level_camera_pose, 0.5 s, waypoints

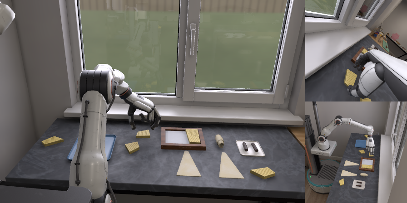R -42 637 1192, 1 100 0, 99 -1 13, 73, tips 22 19 177, 34 113 178, 9 113 178, -14 57 94, -30 55 84. Base. Camera 696, 0 39 92, 100 -1 0
R490659548501600500599499513073t500500500i500500500m500500500r500500500l500500500 B500500500

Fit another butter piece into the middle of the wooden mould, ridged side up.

R490669548500600500599500514073l500500499
